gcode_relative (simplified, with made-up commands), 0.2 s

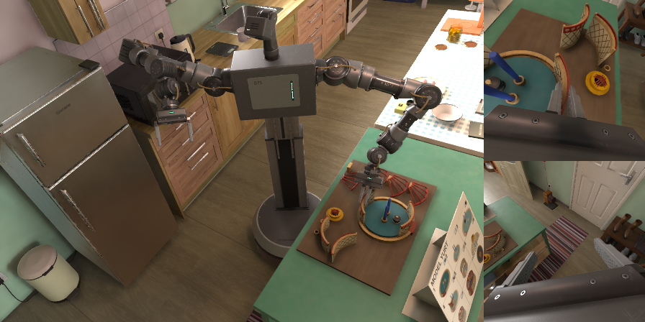R 444 -385 537, 76 14 -64, 35 -91 21, 110. L 417 346 98, 63 -30 -71, -43 -90 0, 11. Base. Camera 1461 110 1437, -69 -17 -70, -9 98 -15

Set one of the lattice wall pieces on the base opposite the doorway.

T2 G91 G1 X-0.6 Y0.5 Z-3.0 A0.0 B0.0 C0.0 S0.5
